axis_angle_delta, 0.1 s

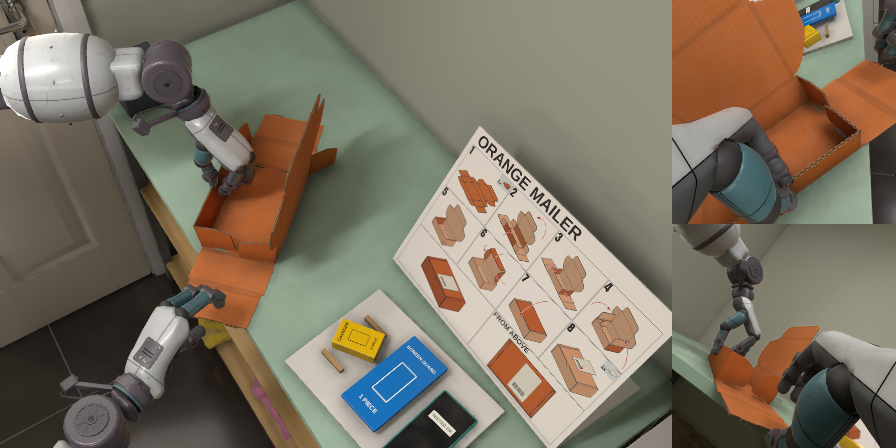R 541 -127 837, 77 13 -63, 62 8 78, 46, tips 21 24 153, 30 92 155, 6 90 155. L 746 52 846, -7 14 -99, -39 91 15, 0, tips 22 -42 152, 27 -60 153, 7 -60 151. Base. Camera 259 -704 1932, 42 40 -81, 69 -73 0

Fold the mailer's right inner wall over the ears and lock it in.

right position: -2.1 -1.5 -4.4; rotation: -0.16 -0.03 -0.99 2.0; gripper: 4.5; thumb: 0.1 0.1 0.1; index: -0.1 -0.1 0.0; middle: 0.0 0.0 0.0
left position: -0.2 0.1 -1.4; rotation: 0.79 0.56 -0.23 0.5; thumb: 0.3 -2.9 -1.1; index: 0.2 1.8 -0.8; middle: 0.0 0.2 -0.1
base: 0.0 0.0 0.0
